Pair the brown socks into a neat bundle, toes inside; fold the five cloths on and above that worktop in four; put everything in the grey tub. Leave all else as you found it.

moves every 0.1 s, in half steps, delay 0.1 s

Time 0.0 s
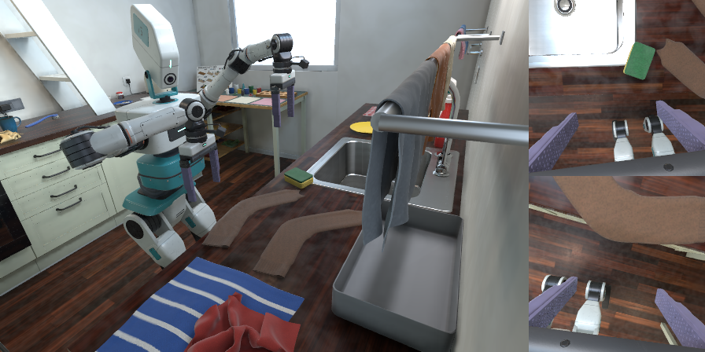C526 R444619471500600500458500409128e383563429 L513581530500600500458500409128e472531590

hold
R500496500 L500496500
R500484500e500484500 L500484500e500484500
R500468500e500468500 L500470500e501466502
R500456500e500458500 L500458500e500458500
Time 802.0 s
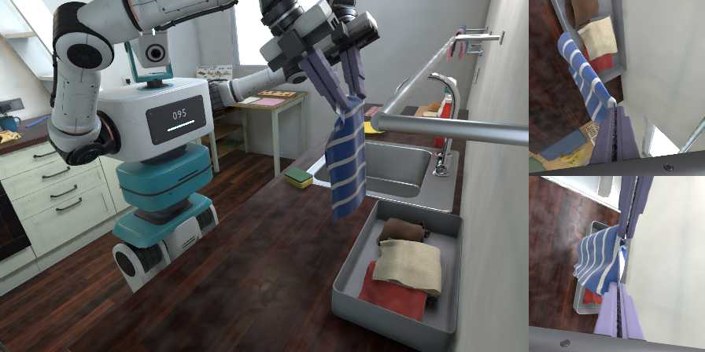C526 R535537392555583499574450455003e425500388 L547537413503570429574451455002e524533518

hold
hold
hold
hold
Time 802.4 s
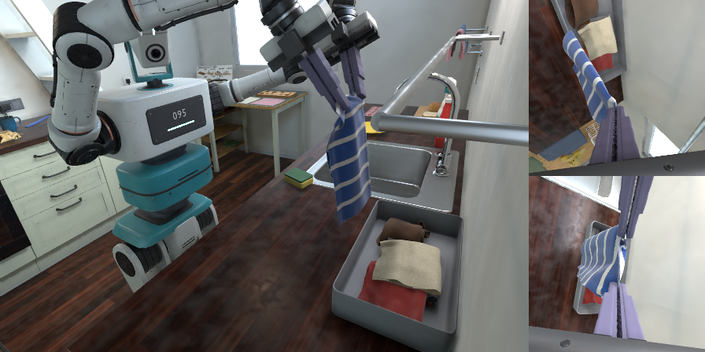C526 R535537392555583499574450455003e425500388 L547537413503570429574451455002e524533518

hold
hold
hold
hold
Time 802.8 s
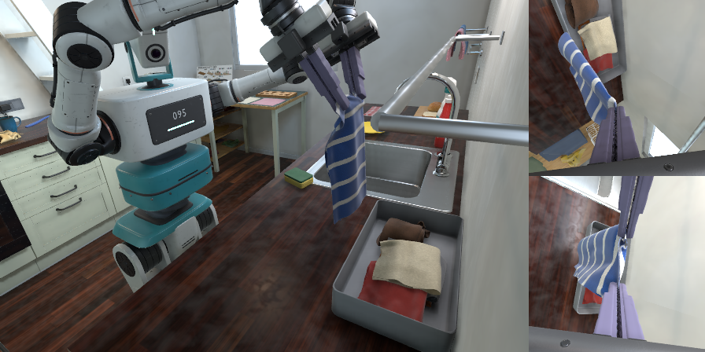C526 R535537392555583499574450455003e425500388 L547537413503570429574451455002e524533518

hold
hold
hold
hold
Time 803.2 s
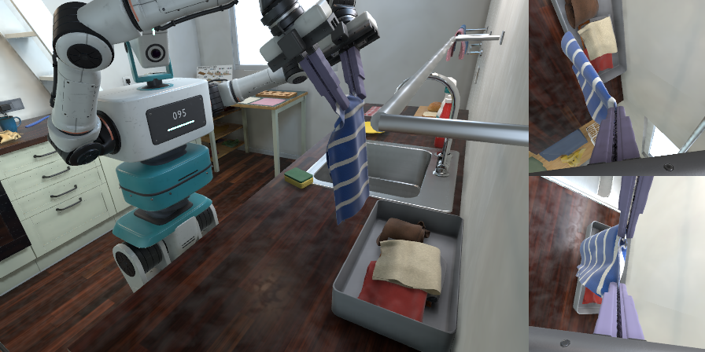C526 R535537392555583499574450455003e425500388 L547537413503570429574451455002e524533518

R500500500498502501500 L502500499
R503500497 L505500496499500498500
R509498493496502501500 L509500493
R511500489494502502500 L512500490
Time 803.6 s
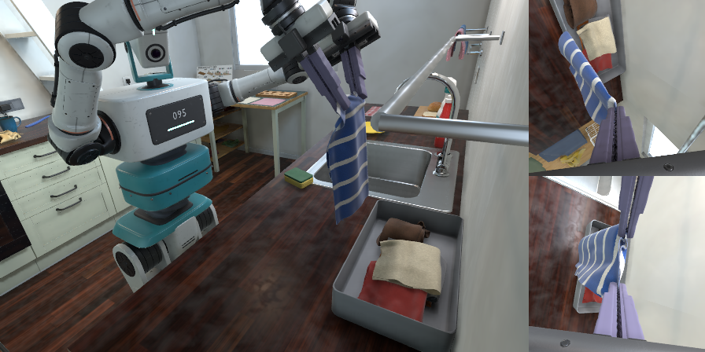C526 R535537392555584497574450455003e425500389 L548537412504570429574450455002e524533518

R513502488494504500500 L515502488498500499500
R517502485492504500500 L519502486
R519500485492504502500 L519502486497500497500
R519500486492506502500 L519504486
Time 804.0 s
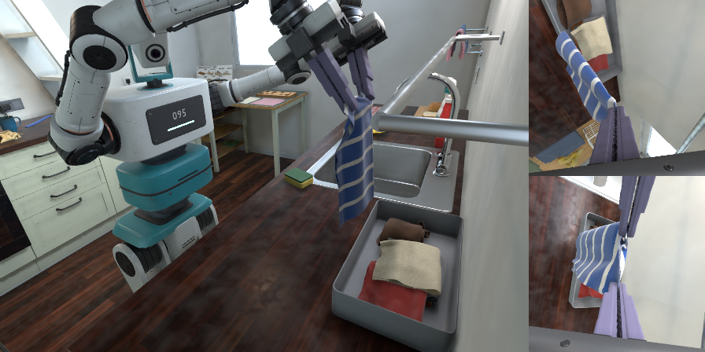C526 R538537389554584492573449455003e429501392 L551537409504569428574449455002e524533515

R517500487490506501500 L519506486498500499500
R517502487490504501500 L519506486498502499500
R518502489492504500500 L520508488497502497500
R516506489492506500500 L518510489497500497500
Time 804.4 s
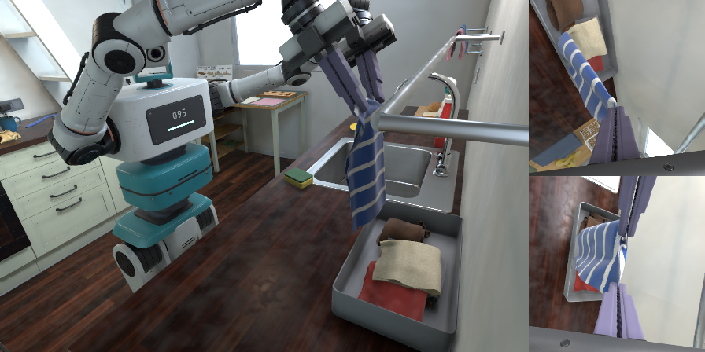C526 R542537386552584484572447456003e435504397 L556538406504568426572447455002e523534512

R514510490491506498500 L518512489497500497500
R514512492491504498500 L516514491497500497500
R512510490492504500500 L514514492497500497500
R511510493 L511512495497500497500
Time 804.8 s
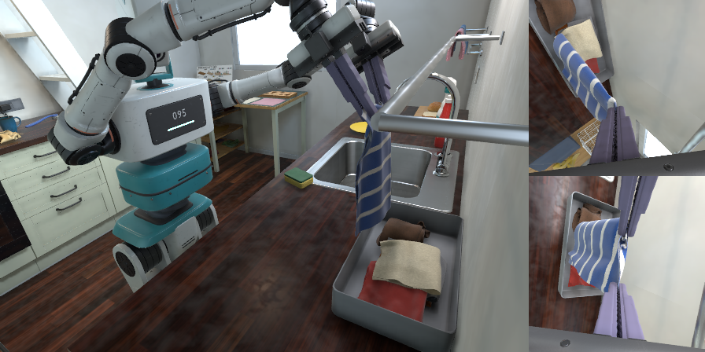C526 R546540384552582477571444457003e438506400 L559541404505566425571445456002e524536511

R507508496496502499500 L507508496
R503504497
L502502499
hold
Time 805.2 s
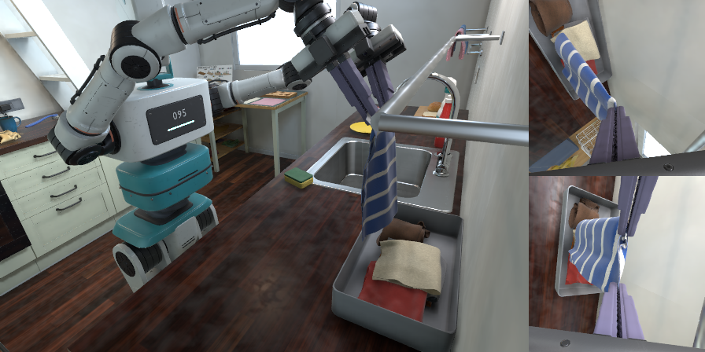C526 R547541383552582474570442457003e440507401 L561543403506565424570443457002e524537511

hold
L500500500
hold
hold
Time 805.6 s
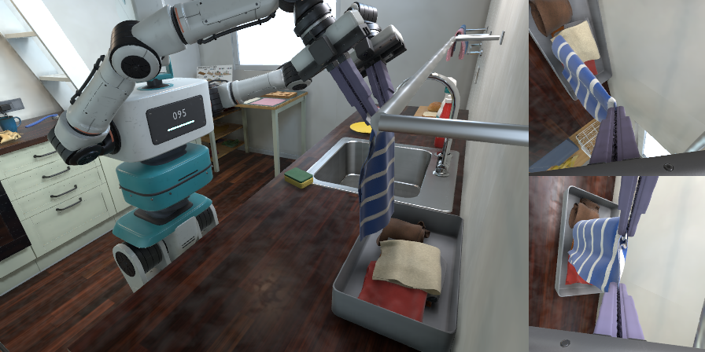C526 R547541384552582474570442457003e440507401 L561543403506565424570443457002e524537511

hold
hold
hold
hold
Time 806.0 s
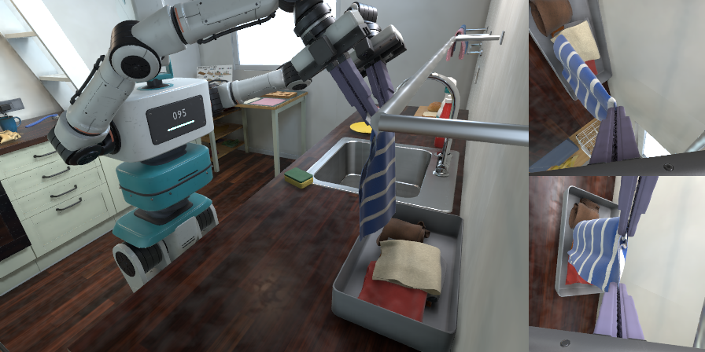C526 R547541384552582474570442457003e440507401 L561543403506565424570443457002e524537511

hold
hold
hold
hold
hold
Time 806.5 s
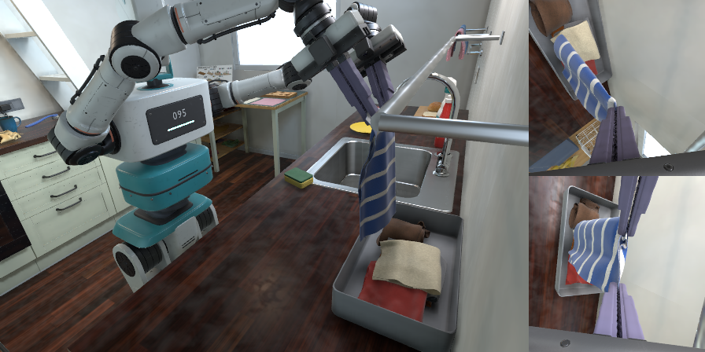C526 R547541384552582474570442457003e440507401 L561543403506565424570443457002e524537511

hold
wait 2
R498502494 L496504495
R495508489 L491510490499500498500
R493512483499500498500 L488516487
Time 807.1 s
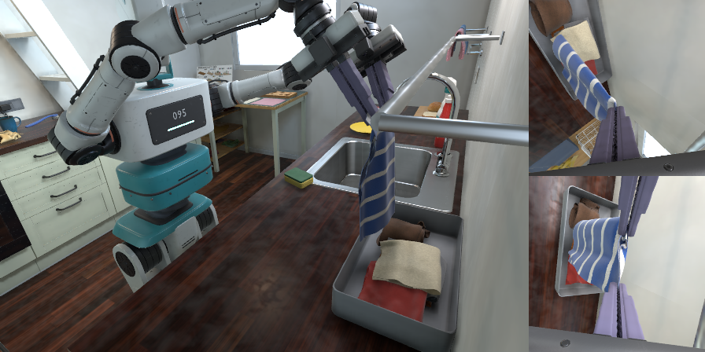C526 R547541383552582474570442457003e440507401 L561543403506565424570443457002e524537510

R492516479499500496500 L489520484497500497500
R493522481497500497500 L489522484497500497500
R495524483497500497500e484498473 L490526486497500497500
R498528486e488508470 L493530489
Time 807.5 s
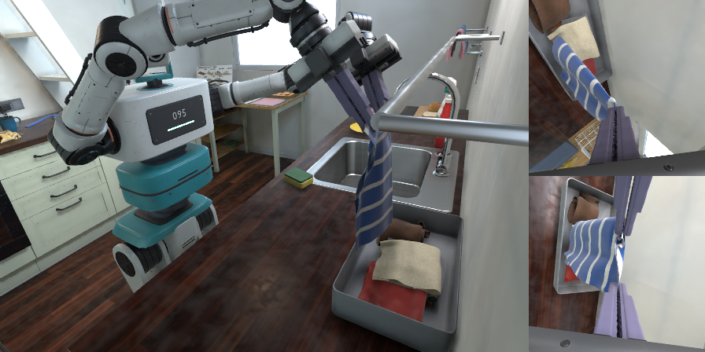C526 R545545379553580473569441458003e436505396 L558547400507564423569441458002e525540511

R501532489499500496500e490508472 L495534491499500496500
R502534491496500495500e490504478 L498534494499500496500
R504534493 L501532498497500497500
R511530493498500494500 L507530496496498495500
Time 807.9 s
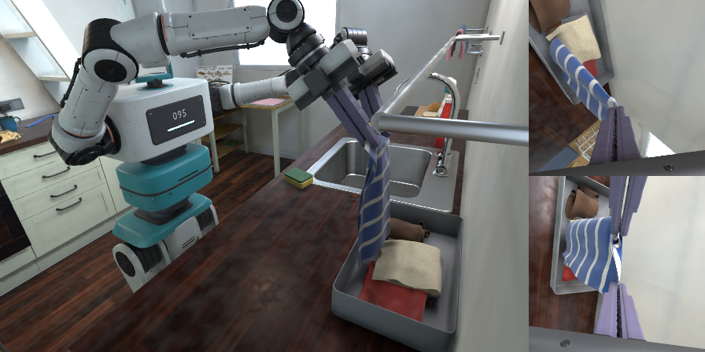C526 R545552377555578472567438459003e433506390 L557555398509562422567439459002e526545513

R517526493498500492500 L515526494498498492500
R522522490495498491500 L524522489498500492500
R528520488495498491500 L530520488495500491500
R528522488496498493500 L532520487495498491500
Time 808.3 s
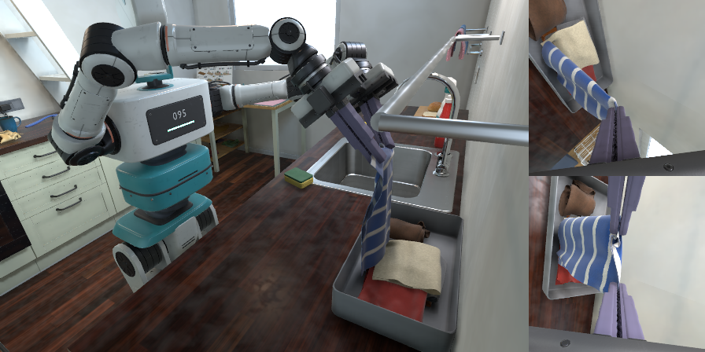C526 R549558375559575471564434461003e434508388 L560560396512560421564435460002e526548514

R526522489496498493500e513522488 L530522488496498493500
R526518489495500491500e511522487 L528520488496498493500
R526518489497500490500e511518495 L526520489497498490500
R524518489495498491500 L526518489497498490500
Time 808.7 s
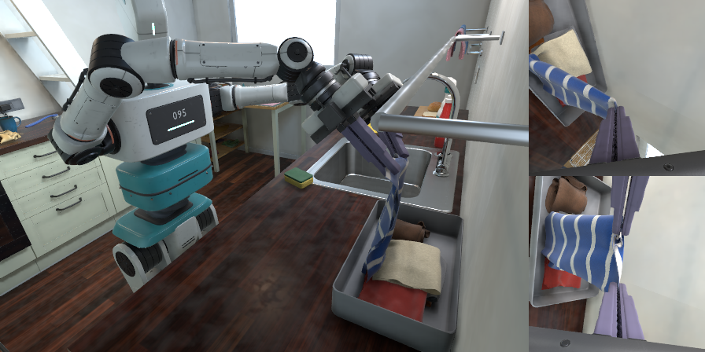C526 R555563372564571469560429463003e437513387 L567565393517557419561430463002e527552513

R520516490496498493500 L522516490496498495500
R517512493498500494500 L519512493496500495500
R513508494499500496500 L515510496
Re503508495 L508504498499498498500
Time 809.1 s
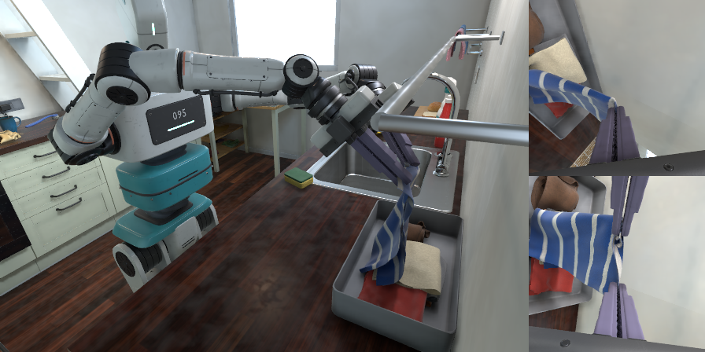C526 R560567370568566468557425465003e439516387 L572569391520554418557426465002e526554511

L502500499499498498500
R499500498
hold
L500500500
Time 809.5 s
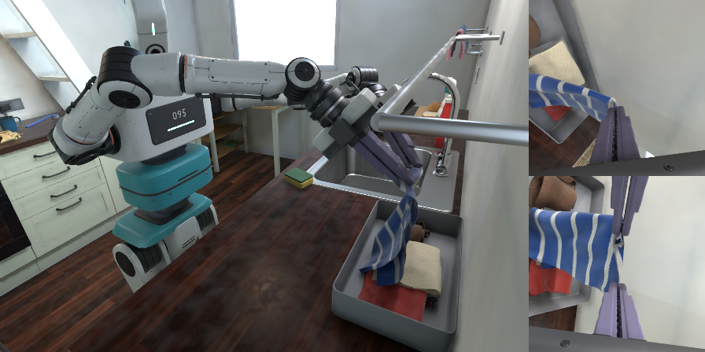C526 R560567370568566468556425466003e440517386 L573569391521553418556425466002e526555511

hold
hold
hold
hold
hold
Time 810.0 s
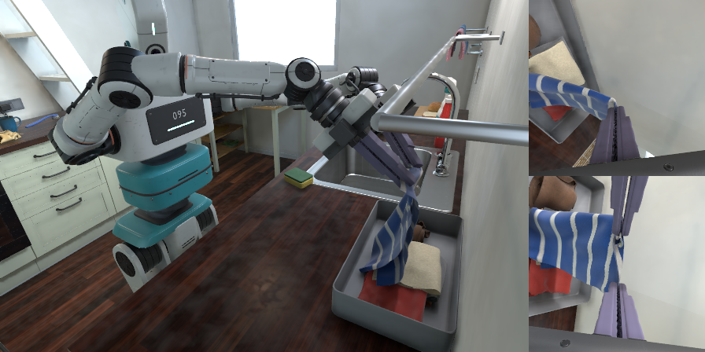C526 R560567370568566468556425466003e440517386 L573569391521553418556425466002e526555511

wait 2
R496496501 L496496501501500502500
R490490503501500502500 L492490502
R487484504501502504500 L487484506503500503500
R485482506502502506500 L485482506504502505500
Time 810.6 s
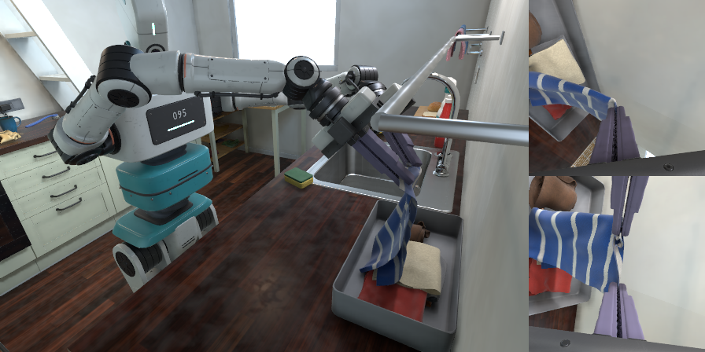C526 R560566370568566468557425466003e439516386 L572568391521553418557425466002e526554511

R483480507504500505500 L483482507504502505500
R481478505504500505500 L481480507504500507500
R479478506504502507500 L479476508502500508500
R479478508502502508500 L477476508502500506500
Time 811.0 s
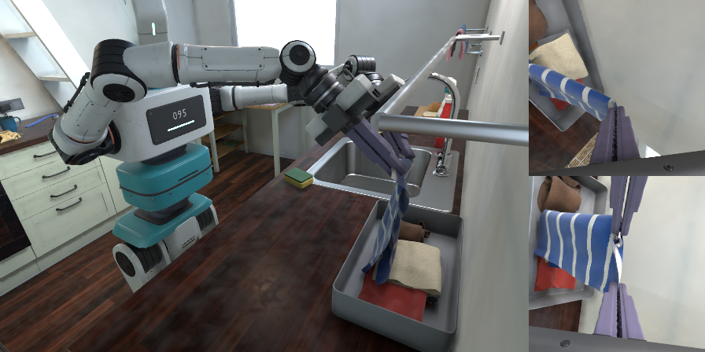C526 R556562371565570469560428464003e437514386 L568564392518557420560429463002e526551511

R481476507502500506500 L480478510504500505500
R481476507504500505500 L479478508504502507500
R479478506504502507500 L479478506504502507500
R479478506502502508500 L479478508504500507500
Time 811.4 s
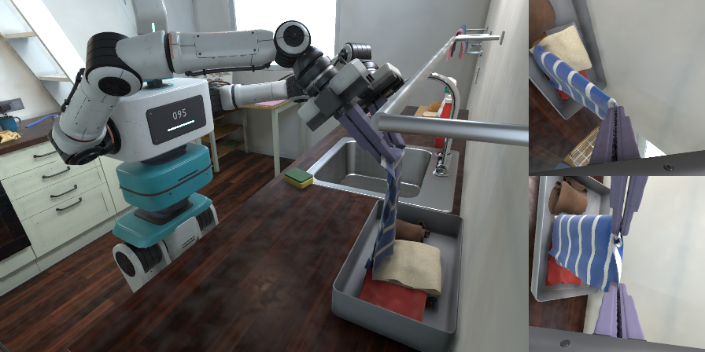C526 R551557373561573471563432462003e435511386 L563559394514559421563433461002e526548512

R480478510502500508500 L478478510502500508500
R480478510504500507500 L478480510502502506500
R481482507504502505500 L479484508504502505500
R483486505502502506500 L481486507504500505500
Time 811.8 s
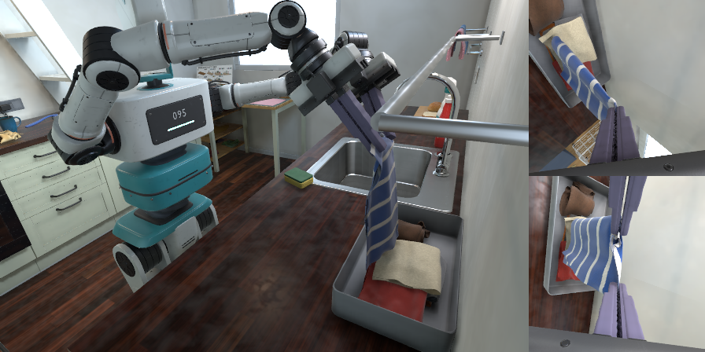C526 R547552375557577472566436460003e434509388 L559555396511561422566437460002e526545512

R485490504501500504500 L483490507504500505500
R488494503503500503500 L487492506
R494496502
R498500501
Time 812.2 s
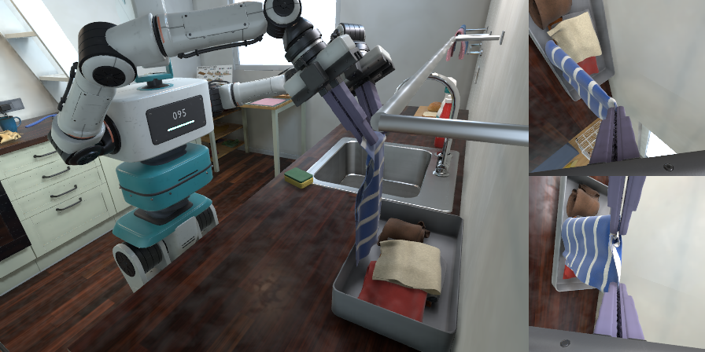C526 R543549376554579473568439458003e433507388 L554552397508563423568440458002e526543512

hold
L500500500
hold
hold
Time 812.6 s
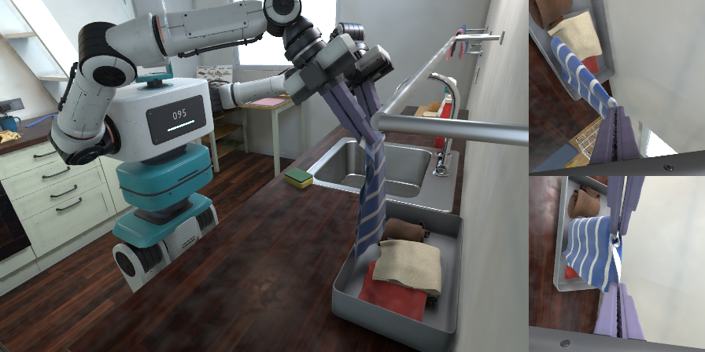C526 R543549376554580473568440458003e433507388 L554551397508563423568440458002e526543512

hold
hold
hold
hold
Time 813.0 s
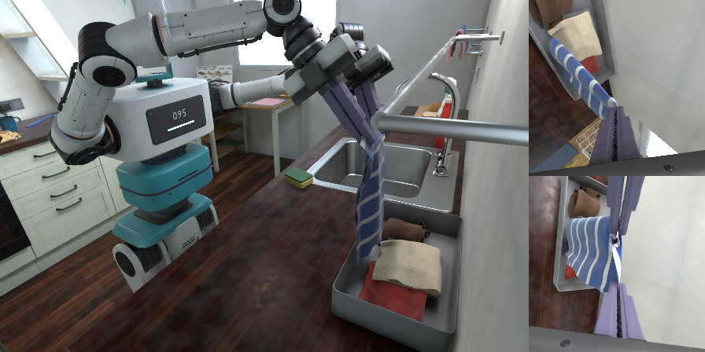C526 R543549376554580473568440458003e433507388 L554551397508563423568440458002e526543512

hold
hold
hold
hold
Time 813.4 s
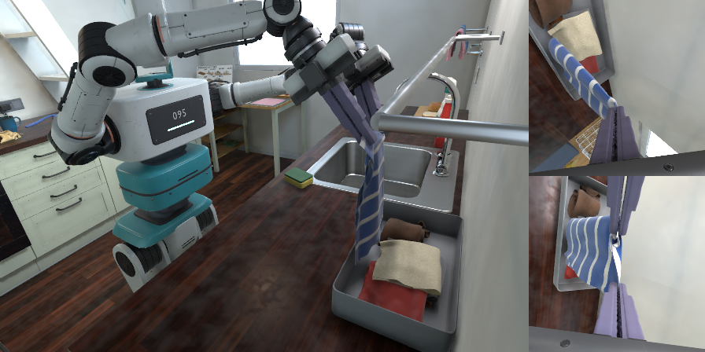C526 R543549376554580473568440458003e433507388 L554551397508563423568440458002e526543512

hold
hold
hold
L496502501
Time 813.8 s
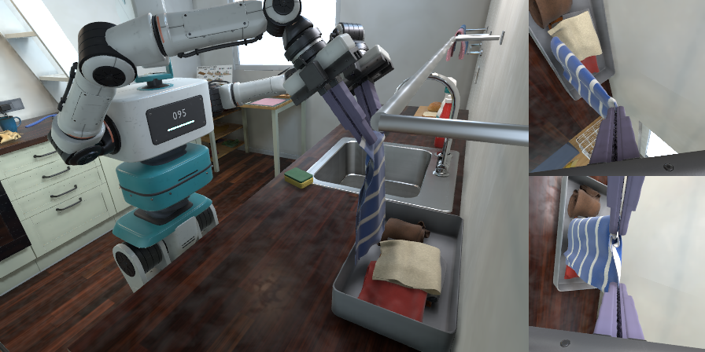C526 R543549376554580473568440458003e433507388 L554551397508563423568440458002e526543512

R498502501 L495502504
R496504501 L493504504501500502500
R496504501501500502500 L489504505
R499506502 L489506505501500502500e501496512
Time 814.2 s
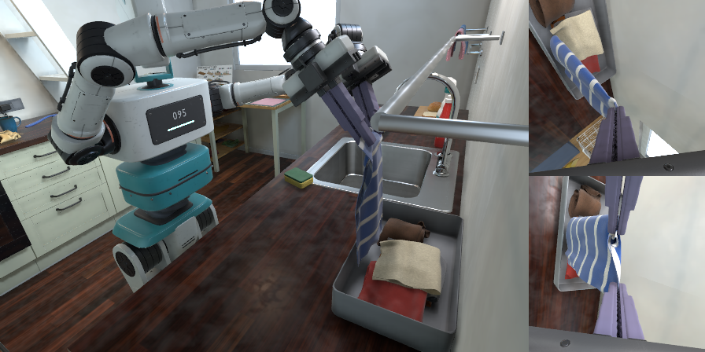C526 R543550376554580473568440458003e432507387 L553552398508563423569441458002e526543513

R499508502501500502500 L491508505
R498508501501500502500 L493508504
R498510501 L496510501
R498510501 L498510501
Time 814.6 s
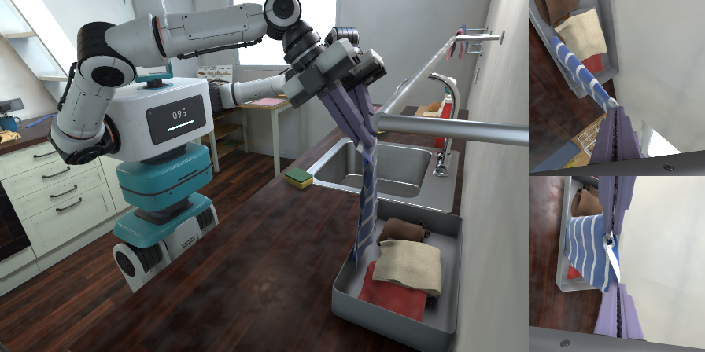C526 R542551376553581473569441458003e433507387 L551554399507563423569441458002e526543516

R500512500 L498512501502500501500
R501512502 L498514501
R500514500 L498514501
R498514501 L498514501
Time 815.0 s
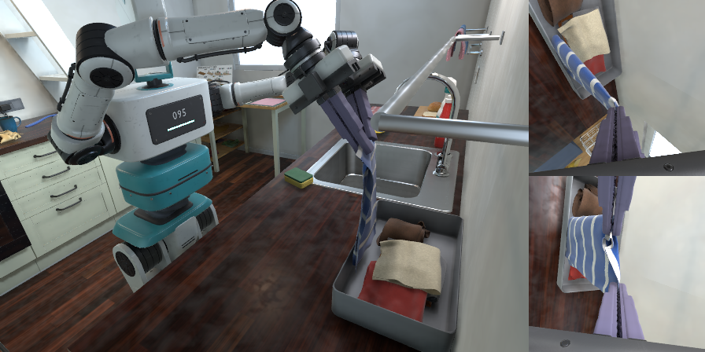C526 R542554376553581473569441458003e432508386 L550556399507564424570442458002e526544516

R498514501 L498516501
R500514500 L498514501
R500514500 L500512500
R499512498 L500510500
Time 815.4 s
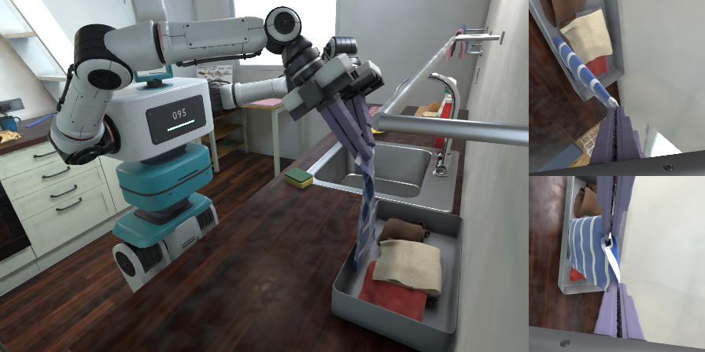C526 R542557377553581473569441458003e432508386 L550560399507564424570442458002e527546517

R499508498 L501510502
hold
L500502500
hold
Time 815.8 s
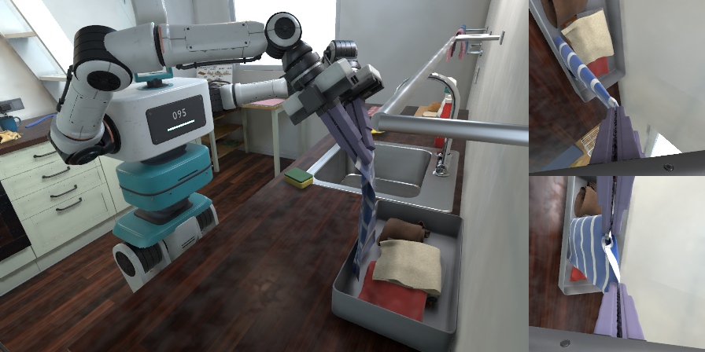C526 R542559376553581473569441458003e432509385 L550561399507564424570442458002e527547517

hold
hold
hold
hold
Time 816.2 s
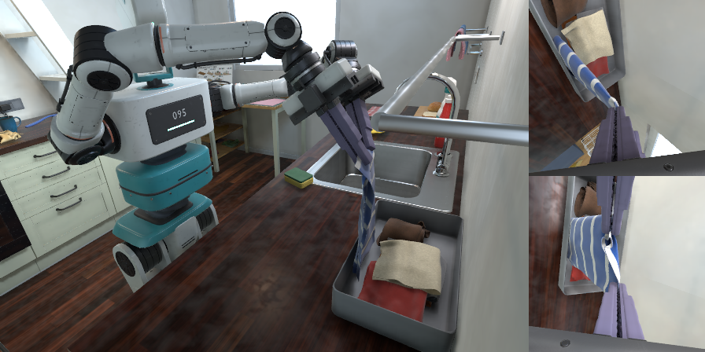C526 R542559376553581473569441458003e432509385 L550561399507564424570442458002e527547517

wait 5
R502502499 L506502498498500499500
R504504499499500498500 L512504497
R508508498 L515506494499500498500
R511508495497500497500 L516506491499500496500
R513510494496500495500 L523510492496500495500
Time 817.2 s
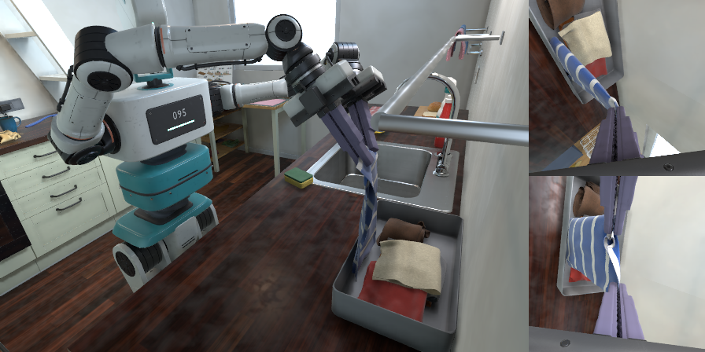C526 R543560376554580473568440458003e432509385 L552562398507563423569441458002e527548517

R515510494498500494500 L525510491496500495500
R517510493498498494500 L524510489498498494500
R518510491496498493500 L524510489498498492500
R518510491496500493500 L524510489496498493500
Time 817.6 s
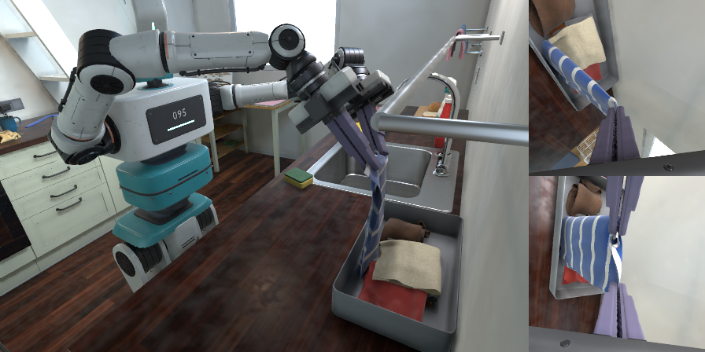C526 R547562375557577472566437460003e433510385 L557564396510562422567437459002e527549515

R519508493498500492500 L526508491496498493500
R520510490498498492500 L526510491498500492500
R520512490496498493500 L524512489498500492500
R520512490496500493500 L522512490496498493500
